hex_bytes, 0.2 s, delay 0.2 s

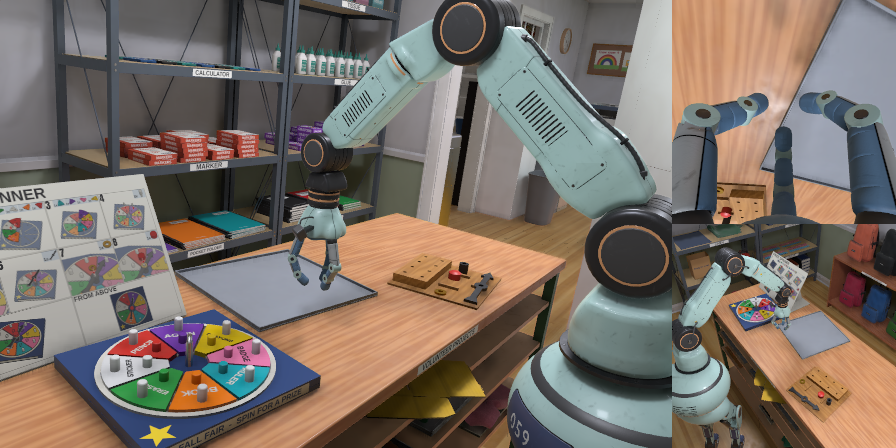R 4 407 1022, 2 100 -2, -57 3 82, 34, tips 0 -25 147, 22 12 146, -21 12 147. Base. Camera 502, 3 27 96, 100 -10 0

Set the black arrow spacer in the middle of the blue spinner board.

5A485F7EC7E380D800C36800800800800800800800800800800800800
